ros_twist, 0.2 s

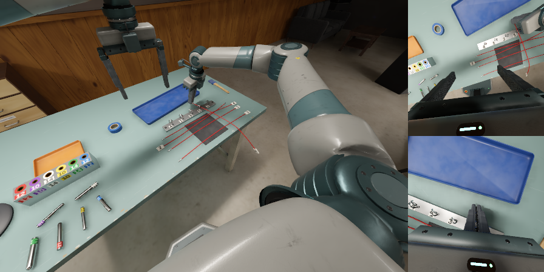R 754 -307 42, 23 12 -97, 45 -89 0, 4. L 584 -79 277, 0 0 -100, 0 -100 0, 128. Camera 124 -41 527, 56 -32 -76, -49 -87 0

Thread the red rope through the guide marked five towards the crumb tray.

right_twist: {linear: {x: 0.163, y: 0.096, z: -0.005}, angular: {x: 0.01, y: 0.00, z: 0.06}}
right_gripper: {position: 0.000}
left_twist: {linear: {x: 0.002, y: 0.001, z: -0.001}, angular: {x: 0.00, y: 0.00, z: 0.00}}
left_gripper: {position: 0.128}
